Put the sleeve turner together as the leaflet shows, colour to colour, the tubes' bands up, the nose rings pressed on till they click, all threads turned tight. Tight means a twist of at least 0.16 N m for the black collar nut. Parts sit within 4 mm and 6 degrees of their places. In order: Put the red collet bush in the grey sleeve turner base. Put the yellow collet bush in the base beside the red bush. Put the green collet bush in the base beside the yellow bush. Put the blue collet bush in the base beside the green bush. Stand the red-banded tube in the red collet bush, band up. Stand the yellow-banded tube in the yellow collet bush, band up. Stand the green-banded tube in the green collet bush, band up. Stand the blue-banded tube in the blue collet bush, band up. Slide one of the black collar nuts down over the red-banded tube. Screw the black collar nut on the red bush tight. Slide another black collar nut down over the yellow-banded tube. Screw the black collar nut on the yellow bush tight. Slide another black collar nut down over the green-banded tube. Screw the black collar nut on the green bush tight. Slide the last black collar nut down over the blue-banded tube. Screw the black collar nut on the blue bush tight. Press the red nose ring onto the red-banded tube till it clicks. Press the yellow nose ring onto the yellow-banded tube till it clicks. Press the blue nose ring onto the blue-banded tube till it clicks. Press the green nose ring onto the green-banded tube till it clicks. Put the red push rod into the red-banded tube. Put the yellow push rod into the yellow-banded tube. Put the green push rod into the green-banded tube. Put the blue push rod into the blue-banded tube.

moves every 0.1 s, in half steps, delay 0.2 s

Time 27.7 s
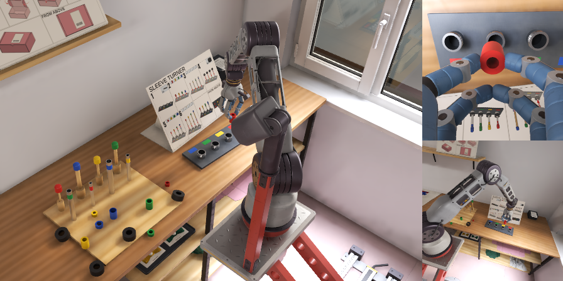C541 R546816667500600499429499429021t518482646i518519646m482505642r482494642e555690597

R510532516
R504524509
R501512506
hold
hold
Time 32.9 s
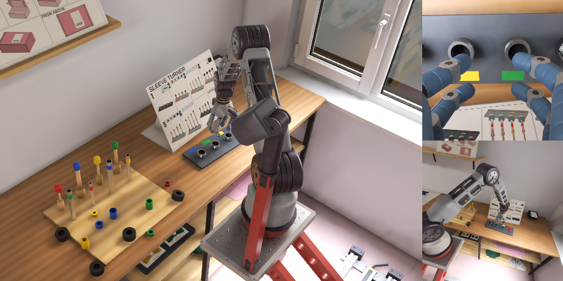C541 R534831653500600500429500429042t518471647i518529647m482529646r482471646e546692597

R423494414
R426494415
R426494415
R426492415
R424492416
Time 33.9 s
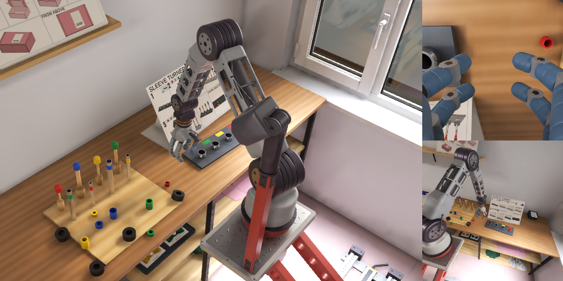C541 R494827607501600500429500429042t518471647i518529647m482529646r482471646e517679572

R423494414
R424494416500500502500
R426492415
R426492415
R423492414
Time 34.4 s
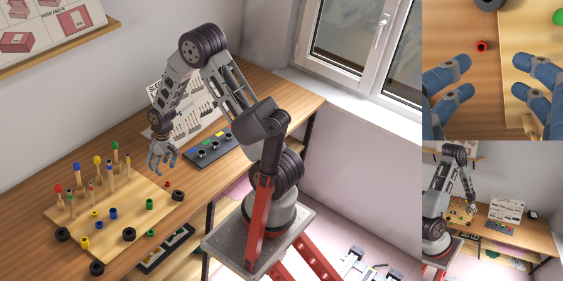C541 R477825588500600500429501429042t518471647i518529647m482529646r482471646e508677560

R423492414
R426492415
R426494415
R424494416
R426494415
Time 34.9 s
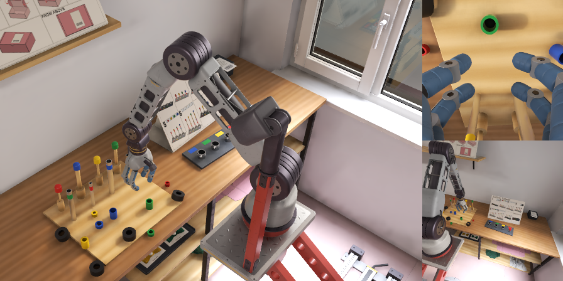C541 R458823567500600501429501429042t518471647i518529647m482529646r482471646e498677545

R426494415
R425496413
R423498414
R424502416
R426508415
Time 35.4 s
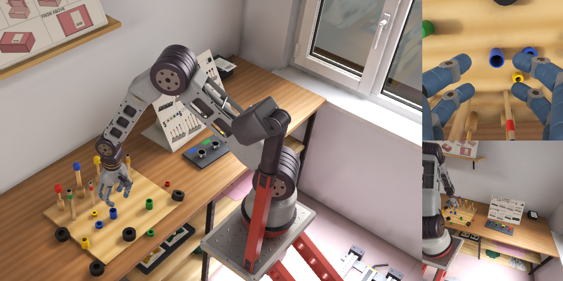C541 R439822545500600501429500429042t518471647i518529647m482529646r482471646e489680530

R428516417
R435526425
R444536438
R461540456
R474540471
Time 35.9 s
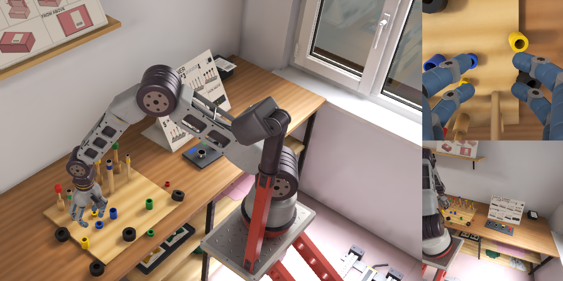C541 R420825524500600500429500429042t518471647i518529647m482529646r482471646e480689517

R487532487
R494524491
R497512497
hold
hold
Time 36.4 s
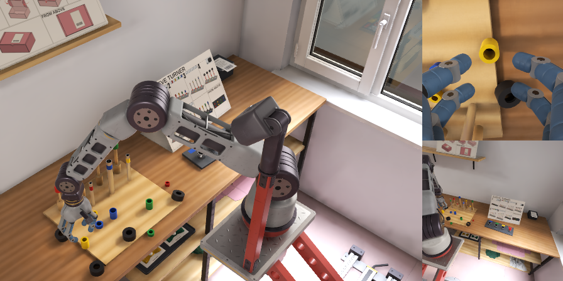C541 R414834517500600500429500429042t518471647i518529647m482529646r482471646e474698513

hold
hold
hold
R500500502
hold
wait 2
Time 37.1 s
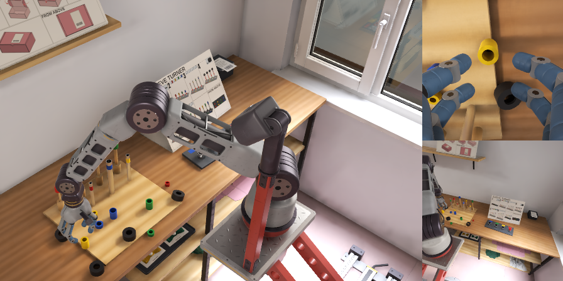C541 R414834517500600500429500429042t518471647i518529647m482529646r482471646e474698513

R501512506500502500500
R500524510
R500534510
R501534504t500502500i500498500m500499500r500501500
R502530501t500501500i500499500
R500518500t500505499i500492498m500493499r500507499
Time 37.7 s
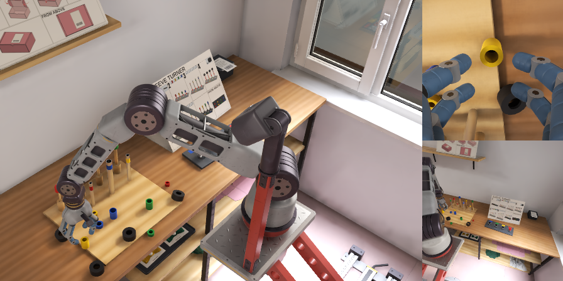C541 R414839519500600500429500430042t518471647i518529647m482529646r482471646e473701514

R500508500t500502500i500499500m500499500r500501500
Rt500501500i500499500m500499500r500501500
Rt500507498i500491498m500491498r500509498
Rt500501500i500499500m500500501r500500501
Rt500503501i500497501m500498501r500502501
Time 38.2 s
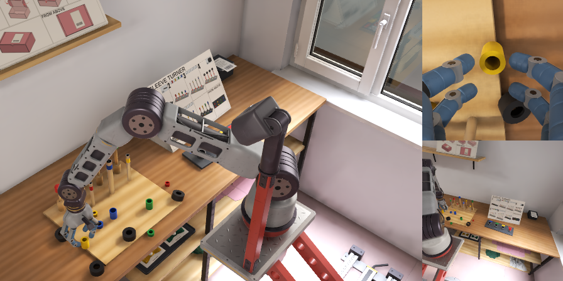C541 R414842519500600500429500430035t518474646i518525646m482526646r482474646e471704515

Rt500504501i500498501m500498501r500502501
Rt500504500m500495500r500504500
Rt500505500i500495500m500495500r500505500
Rt500499500i500501500m500495500r500505500
Rm500496500r500505500
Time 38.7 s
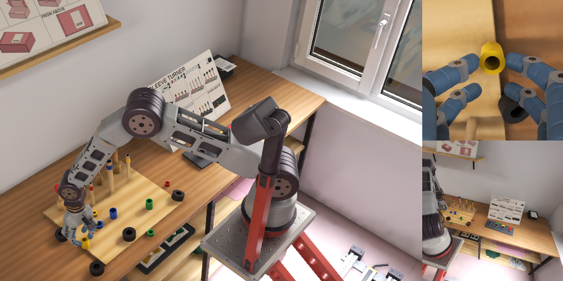C541 R414842519500600500429500430025t518480647i518520647m482520646r482480646e471704515

Rt500505498i500494498m500496498r500504498
Rt500512496i500484495m500488495r500511495
Rt500517494i500476491m500481492r500518492
Rt500517493i500476490m500483492r500517492
R500492500t500517493i500476490m500489495r500511495
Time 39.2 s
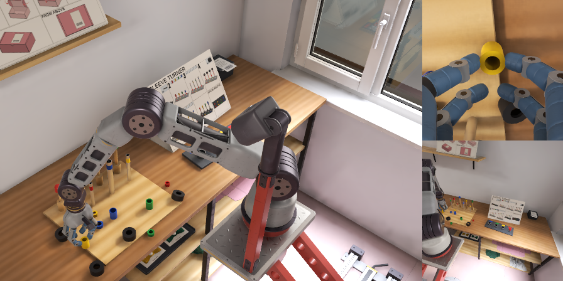C541 R414842519500600500429500430022t518482646i518519646m482510644r482490643e471704515

R500484500
R500470500
R500464500
R500466500
R500480500
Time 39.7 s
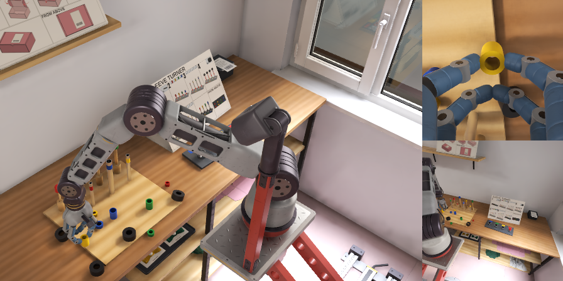C541 R414838519500600500429500430021t518482646i518518646m482505642r482494642e472702515

R498490500
hold
hold
hold
R508484508
R517468520
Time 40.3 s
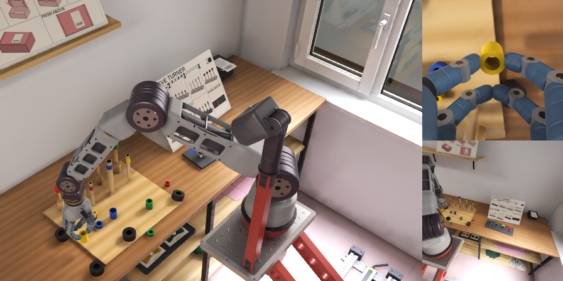C541 R414834519500600500429500430021t518482646i518518646m482505642r482494642e474698514

R535460541
R552466561
R566474577500500498500
R572482585
R575490589
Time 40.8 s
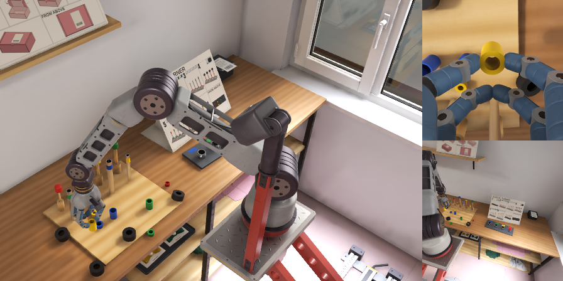C541 R422827528499600500429500430021t518482646i518518646m482505642r482494642e479691519

R576492591
R575494589
R575494589
R575492589
R576494591
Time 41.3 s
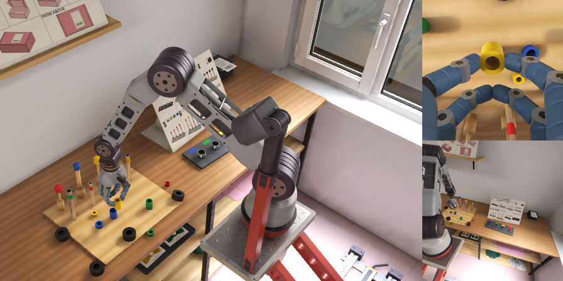C541 R441825550500600500429500430021t518482646i518518646m482505642r482494642e488682533

R575494589
R575494589
R575492589
R576492591
R575494589
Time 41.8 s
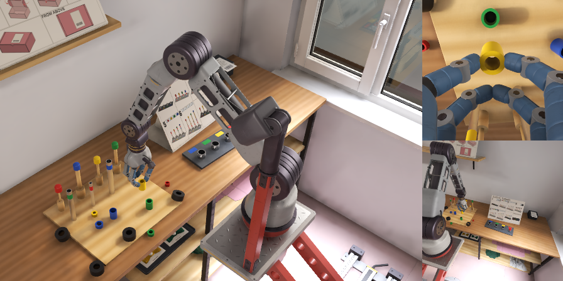C541 R460823573500600500429500430021t518482646i518518646m482505642r482494642e499678547

R575494589
R575494589
R576492591
R575494589
R575492589
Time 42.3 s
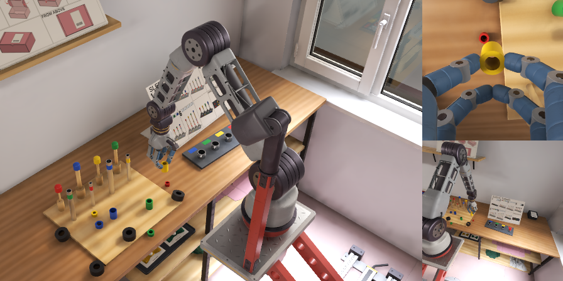C541 R479821596500600500429500430021t518482646i518518646m482505642r482494642e511676561

R575494589
R576494591
R576494591
R575492589
R575494589
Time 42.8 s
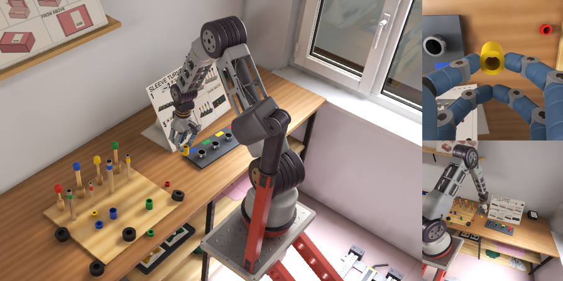C541 R499820618500600500429500430021t518482646i518518646m482505642r482494642e524676574

R575496589
R576500591
R575502589
R575508589
R573516587
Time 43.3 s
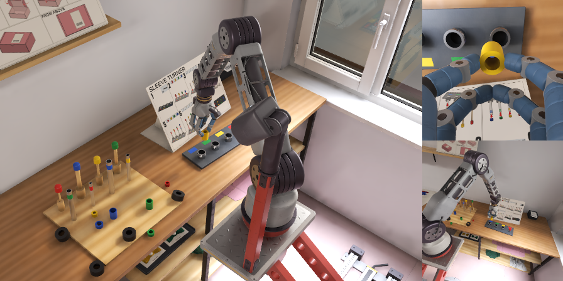C541 R520819643500600500429500430021t518482646i518518646m482505642r482494642e539682587

R566526579
R557534566
R540540548
R524542531
R512534516
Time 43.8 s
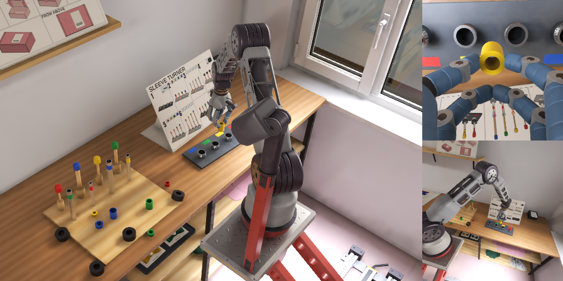C541 R535824660500600500429500430021t518482646i518518646m482505642r482494642e547691596

R506524507
R502512501
hold
hold
hold
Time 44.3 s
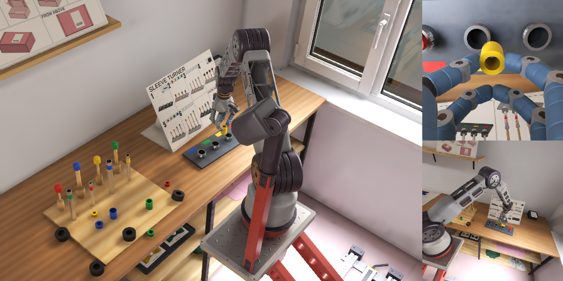C541 R537831663500600500429500430021t518482646i518518646m482505642r482494642e548698601

R509504502
R515506504
R522508507
R522508507
R520508505
R513508503
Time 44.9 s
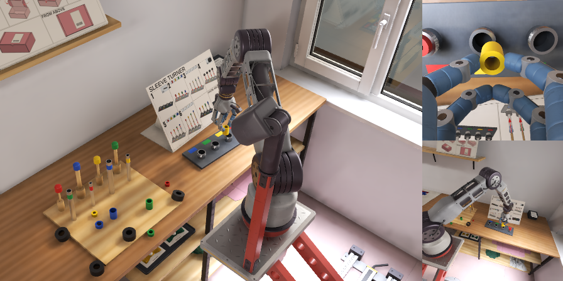C541 R540832664500600500429500430021t518482646i518518646m482505642r482494642e550698601

R507508502
R502510501
R500510500
R500512500
R500512500
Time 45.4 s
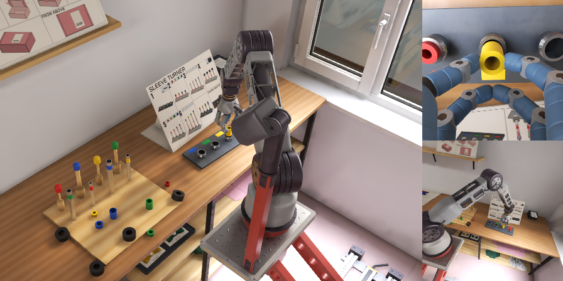C541 R543834665500600500429500430021t518482646i518518646m482505642r482494642e551700603

R500512500
hold
hold
hold
R500506500
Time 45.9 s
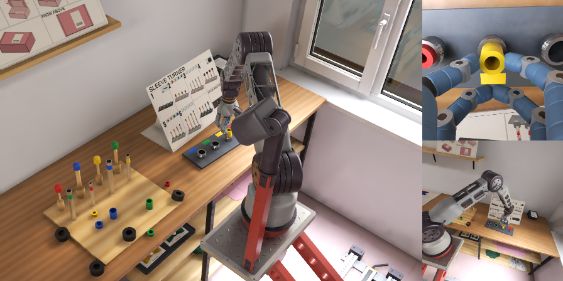C541 R543837665500600500429500430021t518482646i518518646m482505642r482494642e551702604

R500514500
R500518500
R500518500t500513496i500482493m500493497r500508497
R500514500t500504499i500493498m500497499r500503499
R500510500t500499500i500501500m500501500r500499500
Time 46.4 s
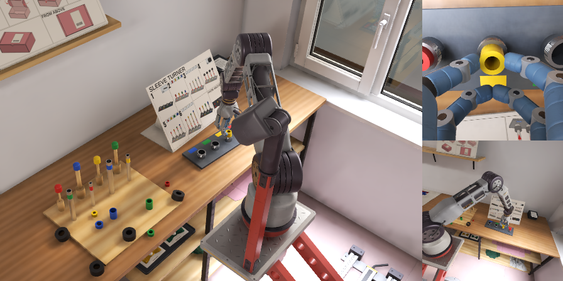C541 R543839665500600500429500430021t518482646i518518646m482505642r482494642e551704604

hold
Ri500501500
Rt500500499m500501500r500499500
Rt500497500i500502500m500503500r500497500
Rt500492500i500507500m500511502r500489502
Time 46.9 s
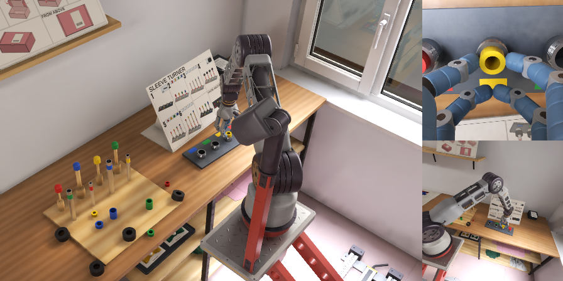C541 R543841665500600500429500430025t518480646i518521647m482507642r482492642e551705605

Rt500491500i500509500m500517503r500484503
Rt500495500i500506500m500516503r500485503
Rt500499500i500502500m500511502r500490502
R500488500r500494501
R500470498m500503501r500497501
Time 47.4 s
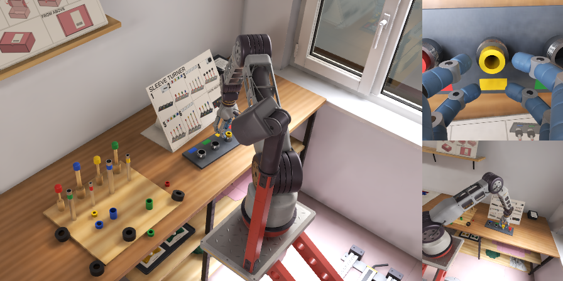C541 R543841665500600500429500430041t518471646i518528647m482523645r482477645e551705605

R488456484
R467458459
R447466433t500499500i500501500m500502500r500498500
R435476417
R431482410r500499500
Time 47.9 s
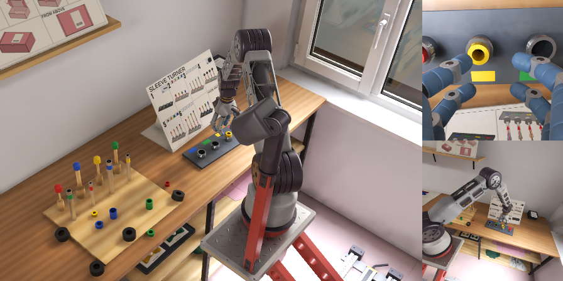C541 R539833660500600500429501430041t518472646i518528647m482528647r482472646e550698601

R430484408
R430484408
R428484408
R428484408
R428484408
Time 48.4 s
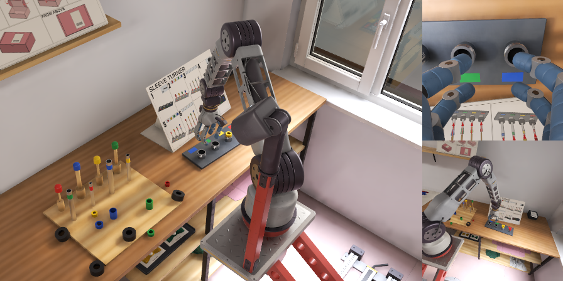C541 R521828637501600501429501430042t518471646i518529647m482529647r482471646e538686590

R428486408
R428486408
R428486408
R430484408
R430486408
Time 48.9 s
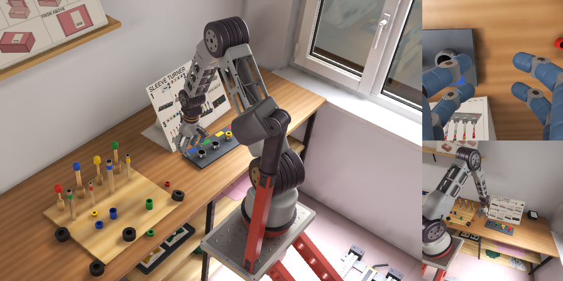C541 R503825614501600501429501430043t518471646i518529647m482529647r482471646e526678577

R430486408
R428490408
R428490408
R428498408
R428502408
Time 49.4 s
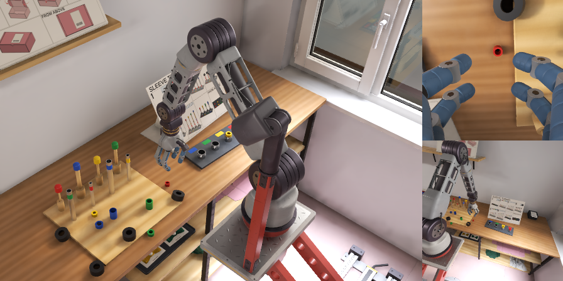C541 R485821591501600501429501430043t518471646i518529647m482529647r482471646e515673562

R432512414
R440522422
R452534440
R467540459
R482536478
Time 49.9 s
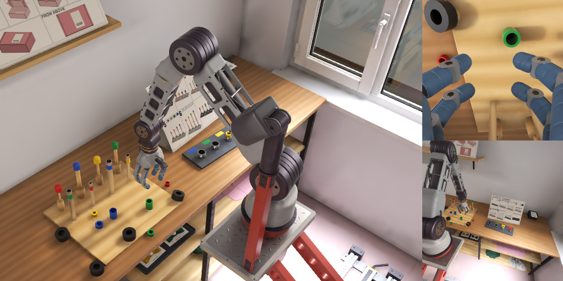C541 R468824569501600500429501430043t518471646i518529647m482529647r482471646e503675549

R491528490
R497518497
hold
R500502500
hold
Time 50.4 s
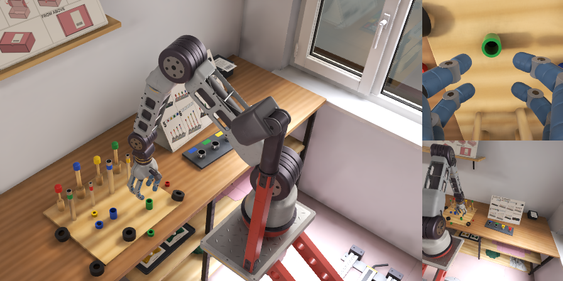C541 R464831565501600500429500430043t518471646i518529647m482529647r482471646e496681547

hold
R502516500
R504534499500498502500
R504548499
R502546500t500501500i500498500m500498500r500501500
R500538500
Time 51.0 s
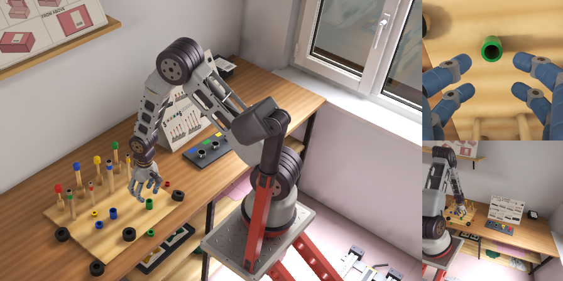C541 R465836565500600500429500429043t518471646i518529647m482529647r482471646e494683548

R500524500t500505499i500492498m500492498r500508498
R500512500t500501500i500499500m500499500r500501500
R500504500t500501500i500498500m500498500r500502500
Rt500507499i500490498m500491498r500509498
Rt500501500i500499500m500500501r500500501
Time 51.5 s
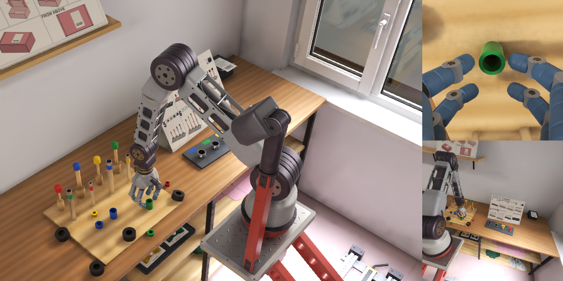C541 R465843565500600500429500429035t518474646i518525646m482525646r482475646e490689550

Rt500502501i500498501m500498501r500502501
Rt500503501i500498501m500498501r500502501
hold
Rt500505500i500495500m500495500r500505500
Rt500501500i500501500m500496500r500504500
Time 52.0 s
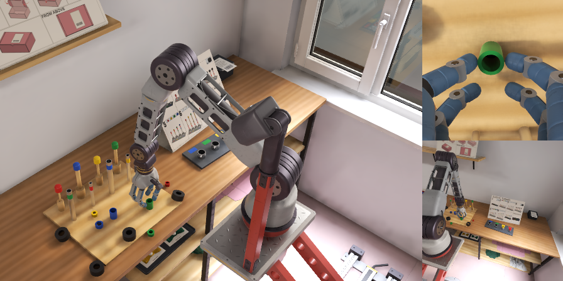C541 R465843565500600500429500429026t518479647i518520647m482521646r482479646e490689550

Ri500500499m500496500r500504500
Rt500507498i500490497m500493498r500507498
Rt500513495i500481493m500486494r500514494
Rt500518493i500475490m500481491r500519491
hold
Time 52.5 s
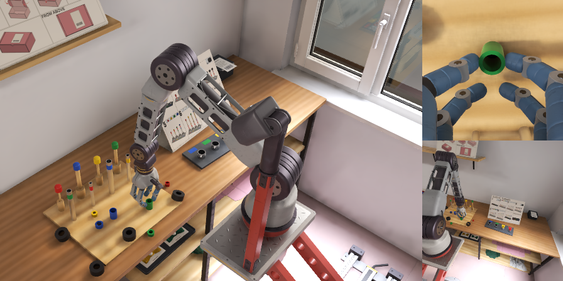C541 R465843565500600500429500429022t518481647i518518646m482510644r482489644e490689550

R500492500t500518493i500476490m500489495
R500484500
R500470500
R500464500
R500466500
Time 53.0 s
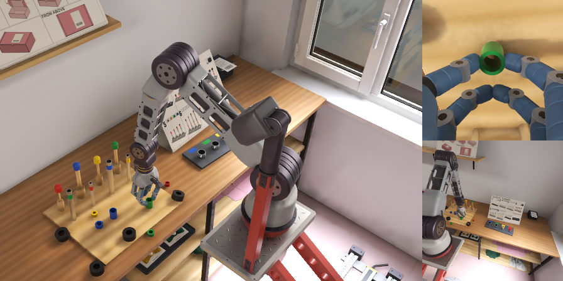C541 R465841565500600500429500429021t518482647i518518646m482505642r482494642e490688550

R500478500
hold
hold
hold
R510492514
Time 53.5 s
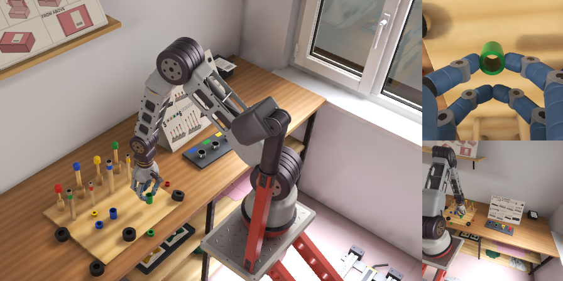C541 R465835565499600500429500429021t518482647i518518646m482505642r482494642e494683548

R520484532
R536482553
R546484569
R555486581
R559484589500500498500
R561484590
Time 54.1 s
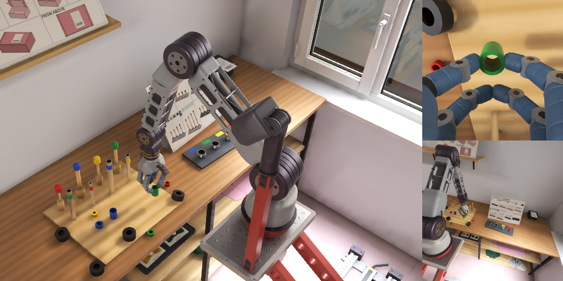C541 R471832574499600500429500429021t518482647i518518646m482505642r482494642e500680554

R561482590
R559482591
R559484591
R561484590
R561484590
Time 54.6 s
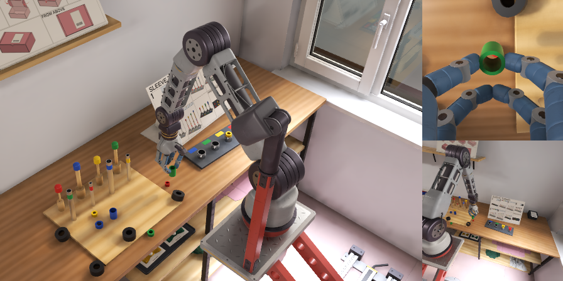C541 R486827596500600500429500429021t518482647i518518646m482505642r482494642e513678567

R561484590
R561486590500502500500
R561490590
R561494590
R559498591501500498500
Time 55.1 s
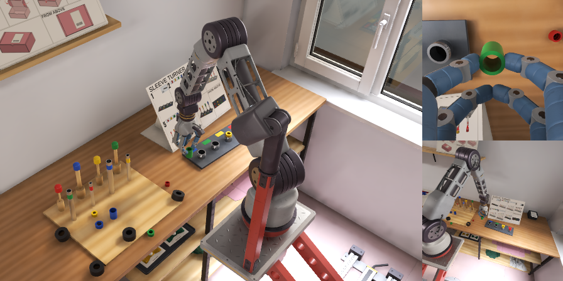C541 R502823619500600500429499430021t518482647i518518646m482505642r482494642e526679578

R559504591
R555518581
R548528571
R533534550
R522536532
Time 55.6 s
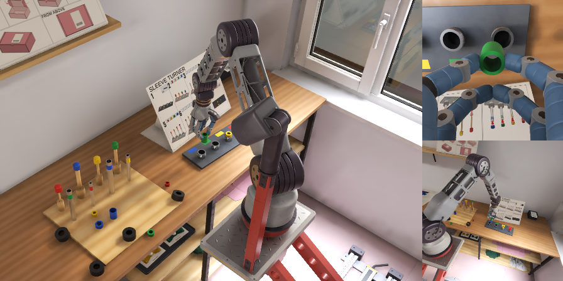C541 R517824642500600499429500430021t518482647i518518646m482505642r482494642e536685589

R512532514
R506524507
R500512502
hold
hold
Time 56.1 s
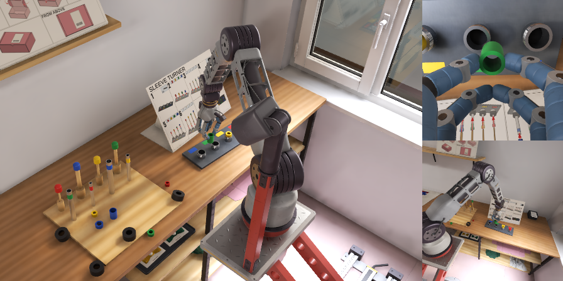C541 R522832649501600500429500430021t518482647i518518646m482505642r482494642e539693595

hold
R509502502
R517504504
R524504505
R521504503
R517506504
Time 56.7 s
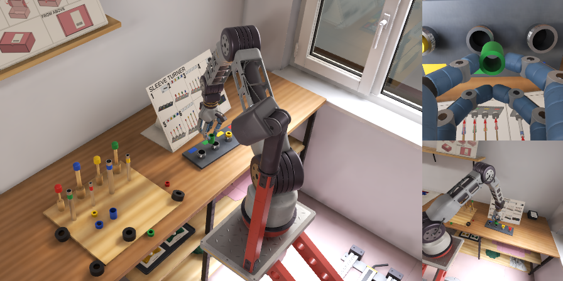C541 R524833650501600500429500430021t518482647i518518646m482505642r482494642e539694596

R513506503
R509506502
R504508499
R500512500
R500512500
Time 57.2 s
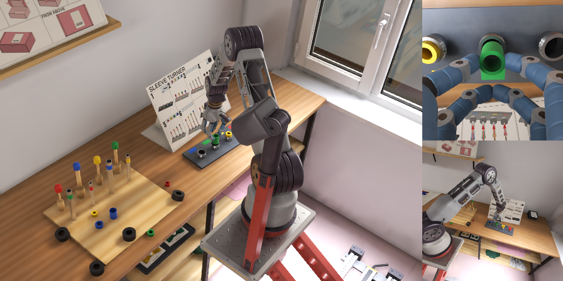C541 R528834651501600500429500430021t518482647i518518646m482505642r482494642e542694597

R500512500
R500510500
hold
hold
hold
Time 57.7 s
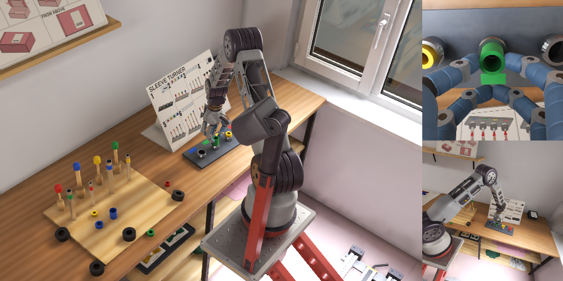C541 R528837650501600500429500430021t518482647i518518646m482505642r482494642e541697598

R500508500
R500514500
R500520500
R500518500t500513495i500481493m500492496r500508496
R500514500t500505499i500493498m500497499r500503499
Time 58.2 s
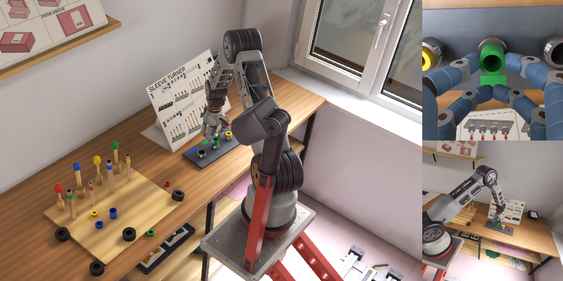C541 R528839651501600500429500430021t518482647i518518646m482505642r482494642e541697599

R500506500t500499500i500501500m500501500r500499500
R500504500
Rm500501500r500499500
R500502500t500499500i500501500
Rt500497500i500502500m500503500r500497500
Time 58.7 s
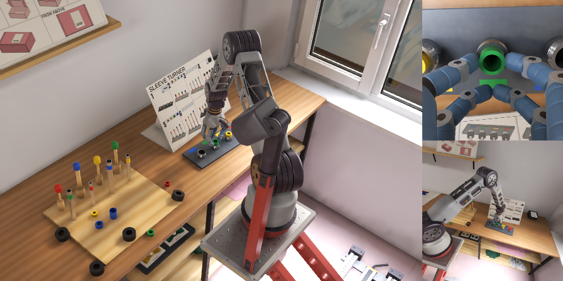C541 R528841650501600500429500430025t518480647i518520646m482507643r482492642e541699600

Rt500493500i500507500m500511502r500489502
Rt500490499i500511500m500517503r500484503
Rt500494500i500508500m500516503r500485503
Rt500499500i500503500m500511502r500490502
R500488500i500499500r500494501
